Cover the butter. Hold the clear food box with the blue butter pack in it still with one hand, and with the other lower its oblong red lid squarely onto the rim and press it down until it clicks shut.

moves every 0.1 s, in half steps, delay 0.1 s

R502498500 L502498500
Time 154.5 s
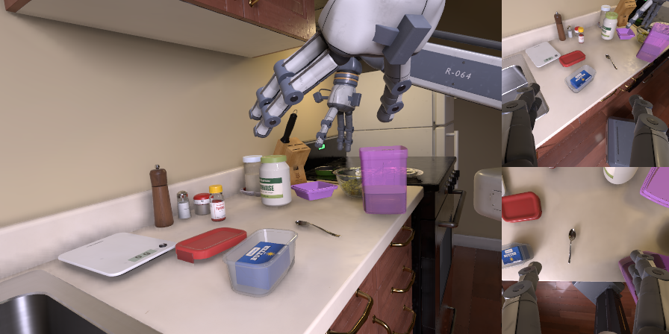C508 R550514457474597499562518576126t500425646i512574647m488574647e583465443 L519496338477562575596503527126t500575645i512426647m488426647e557466297

Lt500502499i500498499m500498499
Lt500510494i500490495m500490495
Lt500519488i500480489m500480489
Lt500523482i500475484m500475484
Lt500519485i500480486m500480486
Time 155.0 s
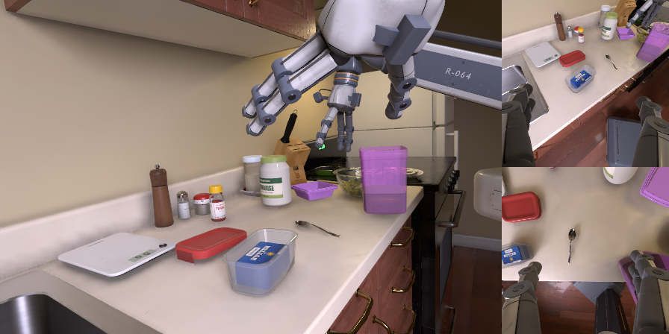C508 R550514457474597498562518576126t500425646i512574647m488574647e583466443 L519496338477562575596503527126t500583641i512418643m488418643e557466297

Lt500511490
hold
hold
R498498498t500501500i500499500m500499500 L500498500t500499501i500500499m500500499
R483502494500494502500t500505500i500495500m500495500 L500506512502498502500t500495504i500505503m500505503
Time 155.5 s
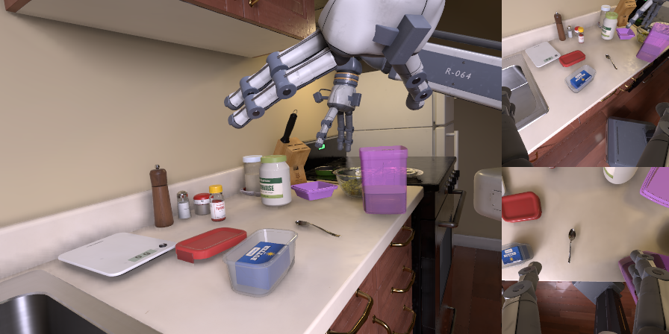C508 R550514457474597498562518576126t500425646i512574647m488574647e583466443 L519496338477562575596503527126t500602626i512398629m488398629e557466297

R464508489501488504500 L498516527504494501500
R435514481503478506500t500504500i500496500m500496500 L495530549506488501500t500498501i500502501m500502501
R412520474503470508500t500502501 L493540566508484503500t500491506i500508505m500508505
R399524469503466510500t500513503i500490502m500490502 L492548572511482505500t500499501i500502501m500502501
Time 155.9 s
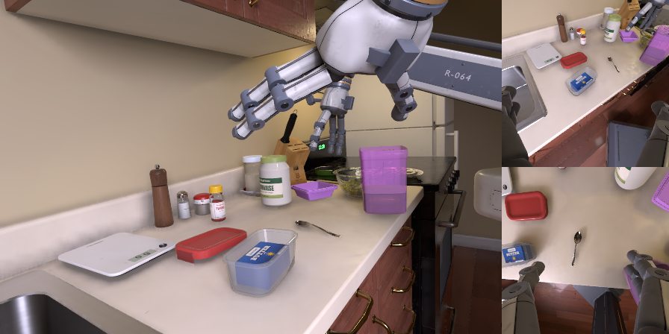C508 R542516455473596497555518582121t500430646i512569647m488569647e578467443 L518500344473560576595503531126t500598629i512403632m488403632e558470301

R399526469503464510500t500503501i500498501m500498501 L492550572511482505500t500492506i500507505m500507505
R403526471504464512500t500511502i500491502m500491502 L489552570511480505500t500502499i500498499m500498499
R407526472504464512500t500497499i500501499m500501499 L487552568513480506500t500502499
R412526474504462512500t500506501i500494501m500494501 L487554566515478506500
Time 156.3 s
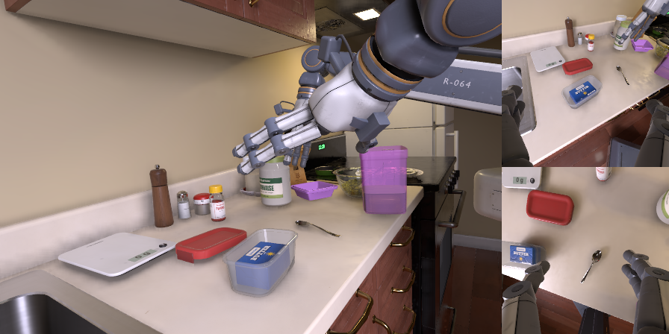C508 R524521449469595492534519592110t500437648i512564648m488564648e561472441 L516509358463554576591503542126t500593633i512408635m488408635e564482313

R416526473502462512500t500493497i500506498m500506498 L484556563515476506500i500498498m500498498
R422526474502464512500 L484554561513474508500i500499499m500499499
R428526475503464510500 L484550557514474510500
R435526479503462510500 L486546548513474508500
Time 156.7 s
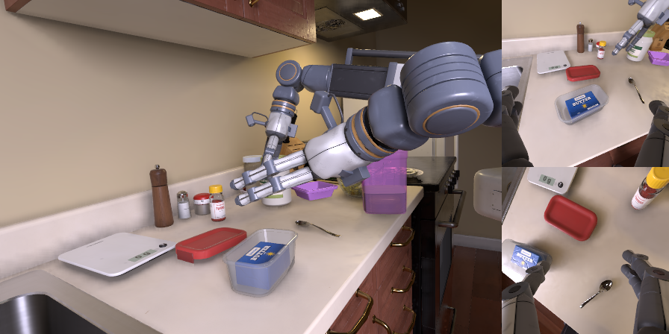C508 R505527443465592485507518598108t500437647i512562648m488562648e546477441 L512521371449545574583502556126t500596631i512405633m488405633e569496325

R438524478504462512500 L487542540511472509500
R443524482504464512500 L489538536509472509500
R447524483504464512500 L492534529509472509500
R453524482503464510500 L493530523509470509500
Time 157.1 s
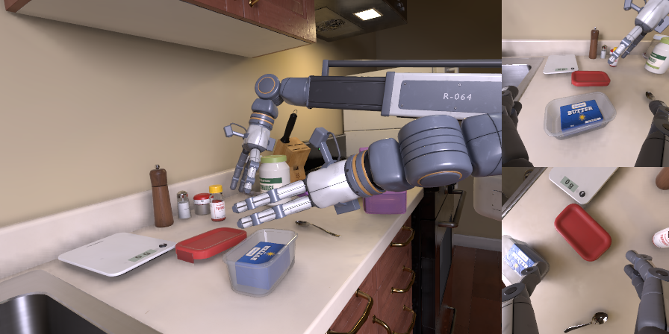C508 R489534438464590477475515596117t500432645i512567647m488567647e534482442 L508531382431534564568501573126t500596631i512405633m488405633e574508336

R459526483503462510500 L496526519507470509500
R464524485501462510500 L502524514505470509500
R468524486501464510500 L506522511505472509500
R472524488503464510500 L511520507505472509500
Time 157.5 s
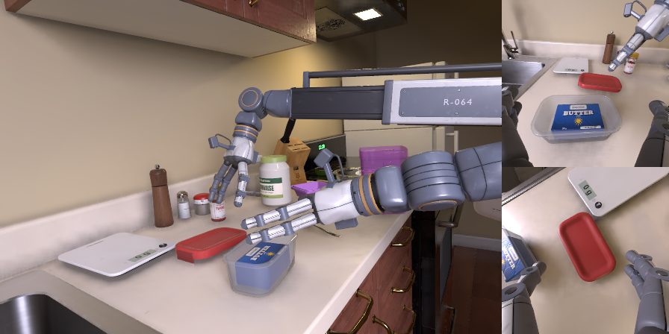C508 R480540434465588469449510586117t500432645i512567647m488567647e524488444 L506538386417526549551501586126t500596631i512405633m488405633e579516346

R478524489504464512500 L512518502505470509500
R485522490503464510500 L518516498503470508500
R489520493503468510500 L520512495503472508500
R493512495501478506500 L515506494503482506500
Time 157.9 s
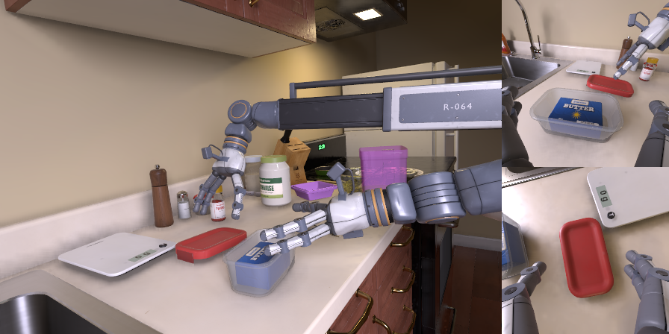C508 R474546432468587462428504569117t500432645i512567647m488567647e517494446 L508542387407519531532500595126t500596631i512405633m488405633e585523355

R499506496501488504500 L510502497500490502500
R502500498500494502500 L506500497500494500500
R502500498500496502500 L506500497500496502500
hold
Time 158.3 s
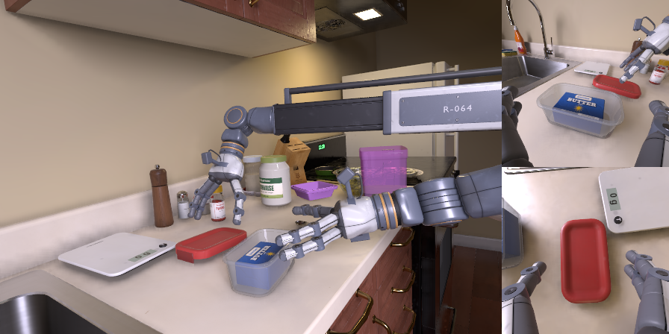C508 R473548431470586459420501560117t500432645i512567647m488567647e515496447 L510543386404516522523500597126t500596631i512405633m488405633e588525359

hold
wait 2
L502496500
R502494498 L502494498
R504494497
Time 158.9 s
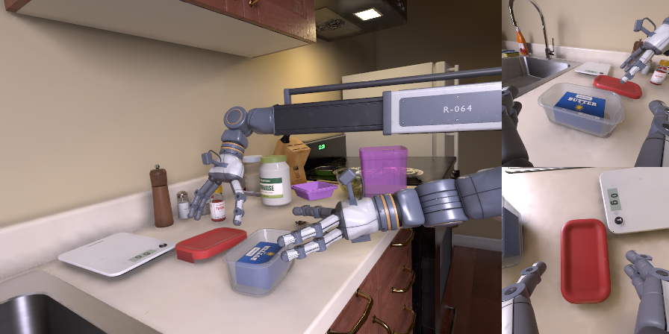C508 R473548431470586459420501560117t500432645i512567647m488567647e515496447 L511543386404516521522500598126t500596631i512405633m488405633e589526359

R504494497
hold
hold
R499504496 L502510498500498500500
R497512492 L497524496
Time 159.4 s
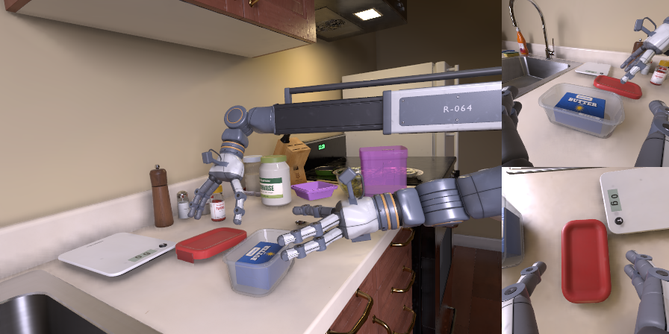C508 R474548431470586459420501560117t500432645i512567647m488567647e515496447 L511543386404516522522500598126t500596631i512405633m488405633e589525359

R494524489502500498500 L492544499
R494532487 L484558500
R494538487 L474560502502500500500
R497536490t500506500i500496500m500496500 L468550504t500496503i500504502m500504502
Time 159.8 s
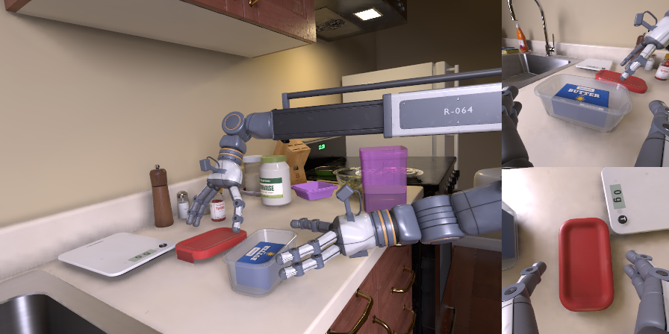C508 R472553429471586459420501560117t500432645i512567647m488567647e514500445 L509552386403515521521500598126t500596631i512405633m488405633e587533360

R499524494t500507500i500495500m500495500 L472532504t500488509i500512508m500512508
R502514498 L478512505i500512508m500512508
R502506498i500496500m500496500 L490502501t500489508i500511508m500511508
Ri500496500m500496500 Lt500489507i500512508m500512508
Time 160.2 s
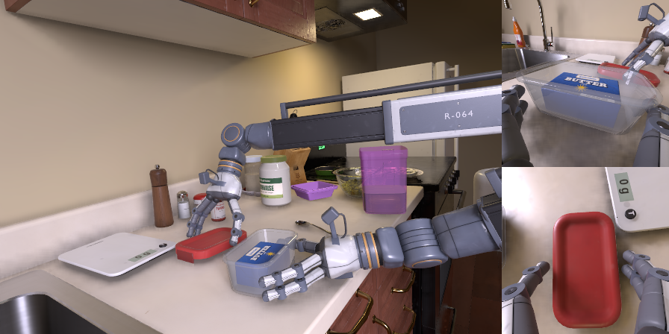C508 R472559428471586459420501560107t500438645i512562647m488562647e513505444 L503560387403515521521499598126t500587638i512413638m488413638e581539361

Rt500501500i500496500m500496500 L502496498t500497502i500502501m500502501
Rt500502500i500495500m500495500 Li500502500m500501500
Rt500503500i500495500m500495500 Lt500500499i500502500m500500499
Rt500503500i500495500m500495500 Lt500496501i500505502m500504501
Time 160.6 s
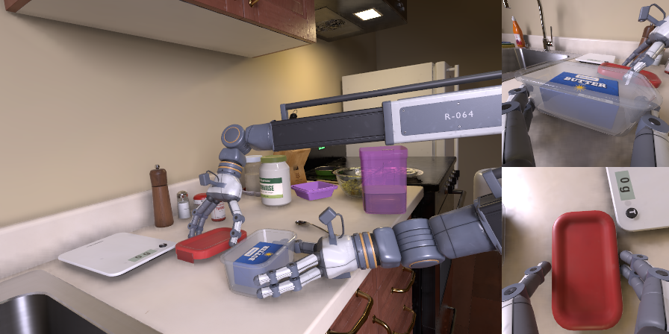C508 R472560428471586459420501560101t500440645i512558647m488558647e513505444 L502560387403516521521499598126t500581642i512418642m488420643e580539361

R502496500t500503500i500495500m500495500 Lt500496502m500504502
Rt500498500i500495500m500495500
Rt500501500i500499500m500499500
Rt500506501i500497500m500497500 Li500504502
R502494498t500512502i500496501m500496501 Lt500497501
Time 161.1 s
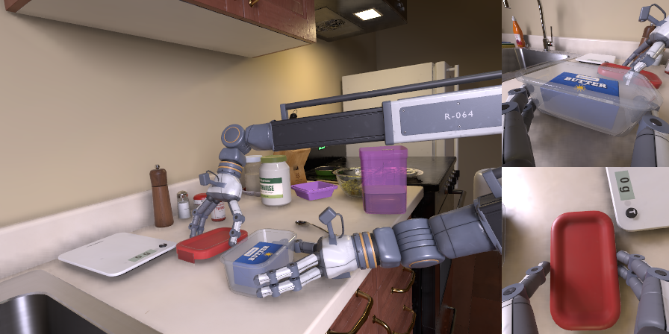C508 R472560428471587459420501560096t500440645i512553646m488553646e513505444 L502560387403516521521499598126t500579642i512420643m488423644e580539361

R502478498i500495501m500495501
R504456497t500511501i500492501m500491501 Lt500497502i500505503m500502501
R509428489500498498500i500490500 Li500506503m500503502
R517410476501494496500t500509500 Lt500497502
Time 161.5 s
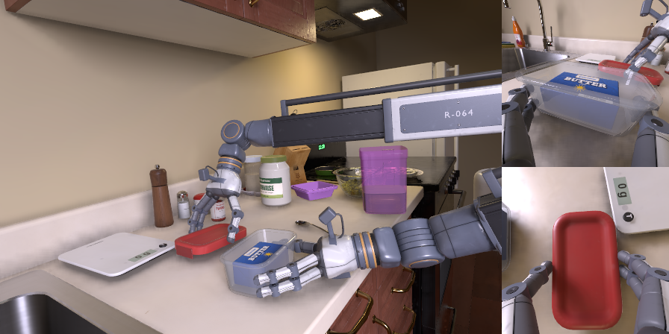C508 R472555428471586459420501560093t500444646i512554647m488554647e513502444 L502560387403516521521499598126t500579643i512420643m488423644e580539361

R530412452503492494500 Lt500496502i500507503m500504502
R543428432503492494500 Lt500495502
R553450418501494492500 Li500507503
R559466411501494494500
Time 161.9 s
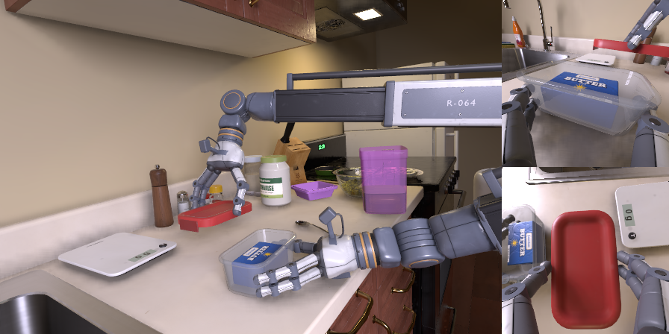C508 R477539419476588460417503556093t500443646i512553647m488553647e516487436 L502560387403515521521499598126t500579643i512420644m488424645e580539361

R560480407501494494500
R560492407501492494500
R557506414501492494500
R550516423501494494500
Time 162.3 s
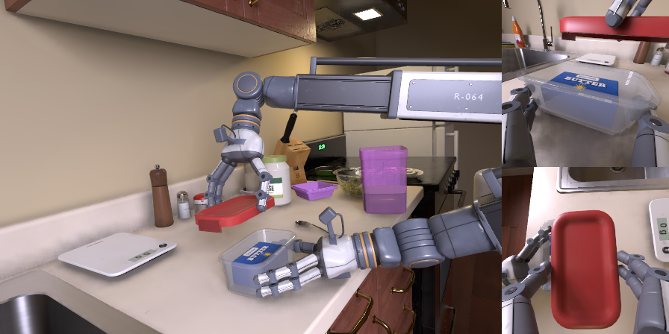C508 R490535400482590460415506552093t500443646i512553647m488553647e525483420 L502560387403516521521499598126t500578643i512421644m488424645e580539361

R535520447501496496500
R519520473
R507514491500498498500
R503506495
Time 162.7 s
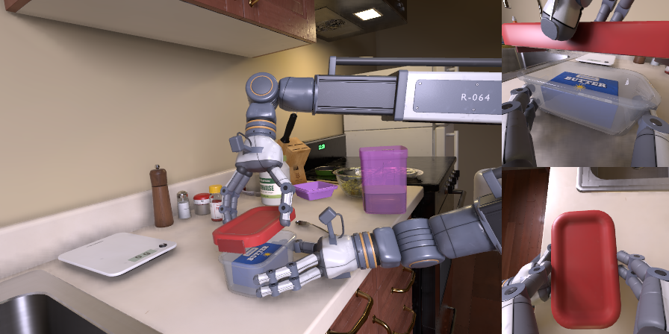C508 R498539389485591460414508550093t500443646i512553647m488553647e531486410 L502560387403516521521499598126t500578643i512421644m488424645e580539361

R502500498
hold
hold
R500508498503502504500
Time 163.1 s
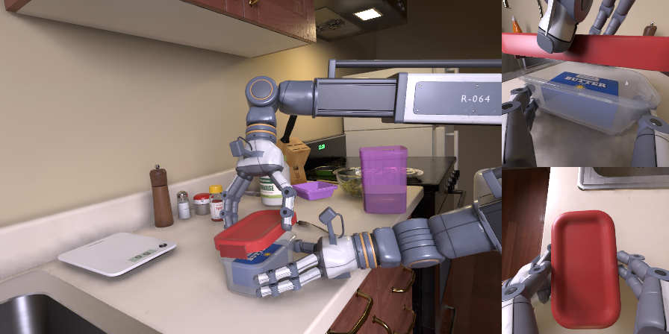C508 R498540388487591460413509549093t500443646i512553647m488553647e531487410 L502560387403516521521499598126t500578643i512421644m488424645e580539361

R497518496507504505500
R497522496
R500518498
R502512502
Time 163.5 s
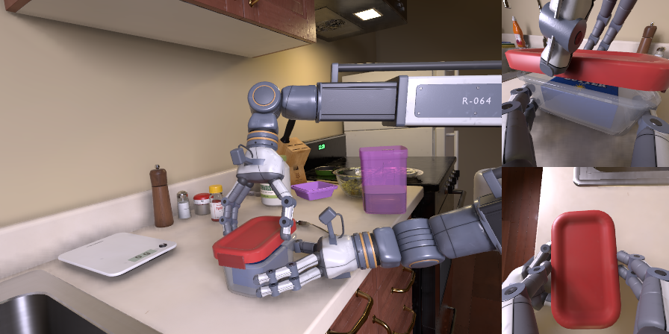C508 R497544388484591463414506551093t500443646i512553647m488553647e532490408 L502560387403516521521499598126t500578643i512421644m488424645e580539361

R506506501
R510504501
R510502501500500502500
R508502501501500504500
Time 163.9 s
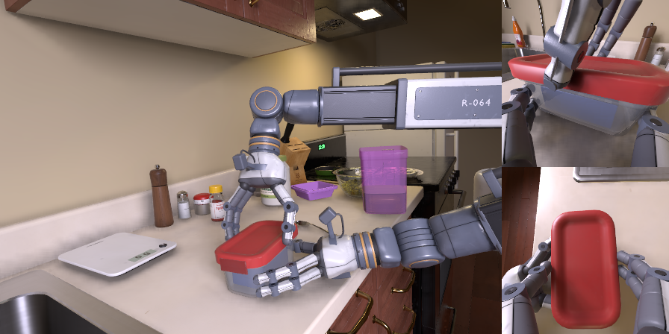C508 R498546388484591463414505551093t500443646i512553646m488553647e533492408 L502560387403516521521499598126t500578643i512421644m488424645e580539361

R506504501501500508500
R504506499501500510500
R502506498501500510500
R502504498501500508500
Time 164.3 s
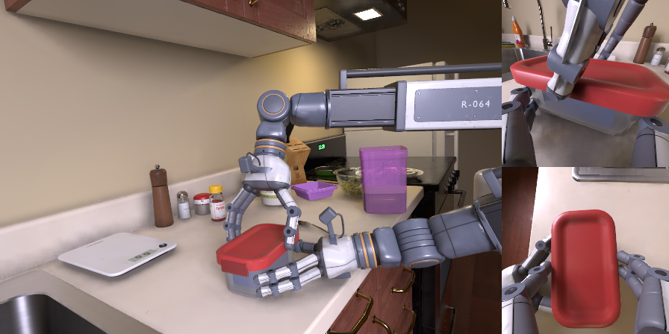C508 R498548388479591463414500551093t500443646i512553646m488553647e536493408 L502560387403516521521499598126t500578643i512421644m488424645e580539361

R502504498
hold
hold
hold
R500506500t500519500i500485500m500486499
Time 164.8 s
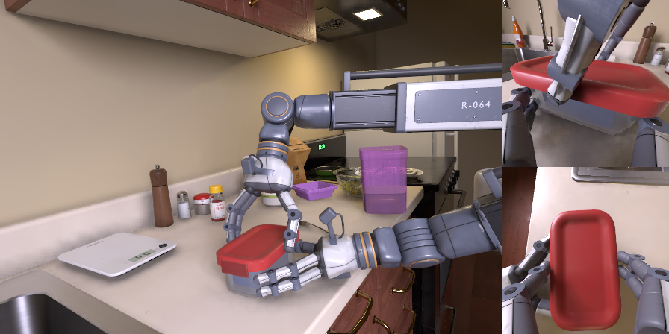C508 R498548388476590463414498551093t500443645i512553646m488553647e538494408 L502560387403515521521499598126t500578643i512421644m488424645e580539361

R500510500t500532498i500475499m500476498
R502514500502500502500t500538496i500471498m500472498
R502518500t500539495i500470498m500471498
R500522500
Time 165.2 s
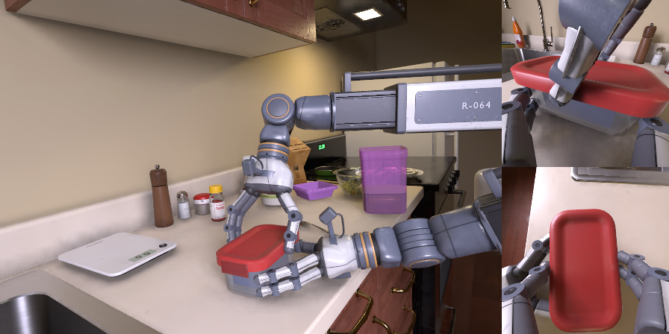C508 R498549388476590464414498551091t500444645i512552646m488552646e538495408 L502560387403515521521499598126t500578643i512421644m488424645e580539361

R500524500m500470498
hold
R500518500
R500508500
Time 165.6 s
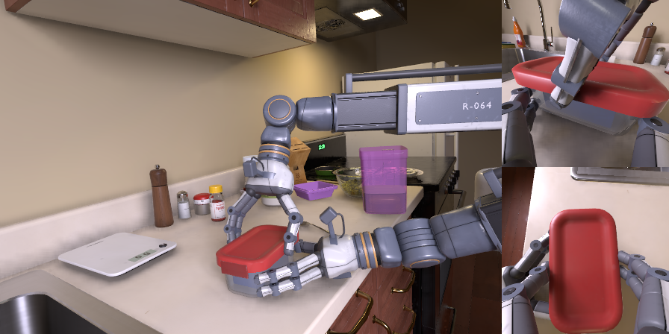C508 R498549388475590464414497551091t500444645i512552646m488552646e538495407 L502560387403515521521499598126t500578643i512421644m488425646e580539362

R500496500
R500492500
R502490500
R502490500
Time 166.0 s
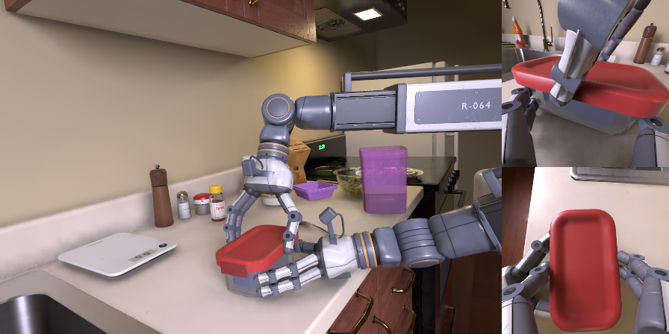C508 R498549388476590464414497551091t500444645i512552646m488552646e538495407 L502560387403515521521499598126t500578643i512421644m488425646e580539361

hold
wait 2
R502496500t500520500i500484500m500485500 Lt500498501i500503501m500501500
R502500500t500499500i500500501m500500501 Lt500501500i500499500m500499500
Rt500498500i500502500m500502500 L502500500500500500500t500502499i500498499m500498499
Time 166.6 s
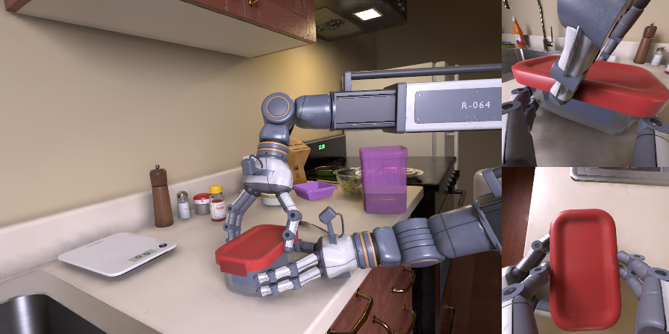C508 R498549388476590464414497551091t500444645i512553646m488552646e538494407 L502559387403516521521499598126t500578643i512421644m488425646e580539361

R504498499t500498500i500503500m500503500 L502498500t500503498i500497498m500497498
Rt500497500i500503500m500503500 Lt500504497i500496497m500496497
R502496500t500493500i500507500m500507500 Lt500508495i500492495m500492495
R502482500t500489500i500513500m500513500 L514496498500494498500t500515489i500484489m500483489
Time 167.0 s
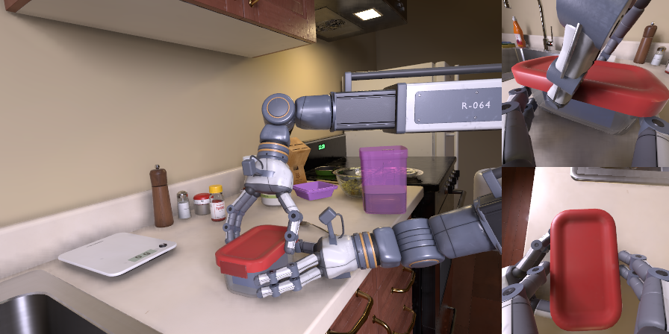C508 R498549388476590464414497551098t500441645i512556646m488556647e538495407 L502560387403516521521499598126t500581642i512419642m488422644e580539362

R505462503i500510500m500510500 L527494494499488496500t500516487i500484489m500481488
R510436513t500496501 L545490492499480492500t500512490i500488492
R517418520i500501500 L557486490500472488500t500506495
R522412527 L565480489500468486500i500498499
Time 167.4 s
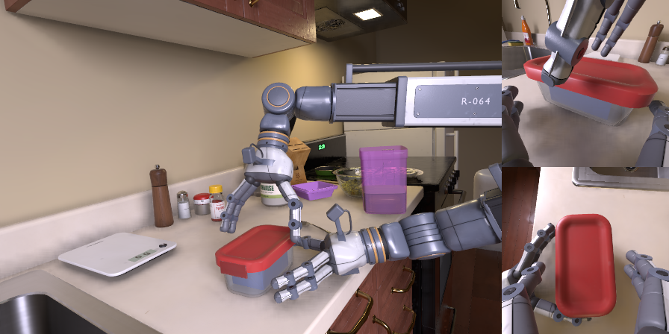C508 R499542390476590464414497551119t500431645i512567647m488567647e539489408 L507559386403519513513499599126t500597630i512403632m488404633e585537364

R524420531t500501500 L563474487500468486500
R520444526 L559468488498472488500
R512466515 L553466491499478490500
R505482505 L539470493499486494500
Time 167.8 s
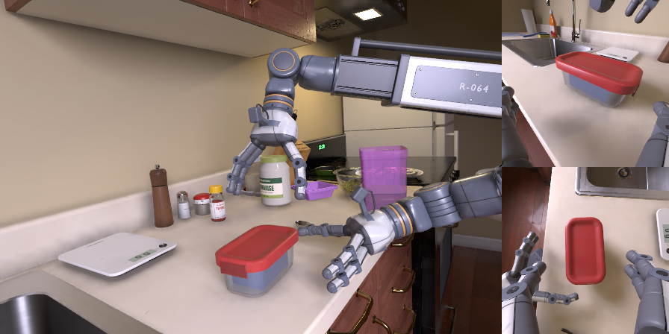C508 R503526395476590464414497551118t500432646i512567647m488567647e542476413 L520554383404528491491499600126t500599628i512401631m488402631e595529371

R502490502 L525476495
R502496500 L514486496
L508490497
hold
